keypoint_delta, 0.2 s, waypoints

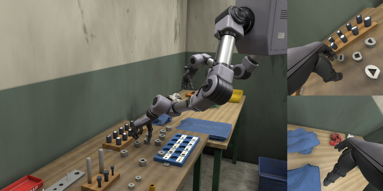R 322 379 1786, 8 99 -10, -37 12 92, 96, tips 15 -12 123, 26 105 124, 5 106 125, -16 106 122, -40 102 103. L -6 519 1201, 1 100 0, 91 -1 -41, 50, tips 15 -14 124, 23 -79 125, 5 -79 125, -11 -40 66, -27 -38 58. Base. Camera 585, 0 24 97, 100 0 0

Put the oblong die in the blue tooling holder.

R500500500500500500500501500 L471511533504500498496500503t500501500i500500500m500501500r500500500l500500501 B500500500
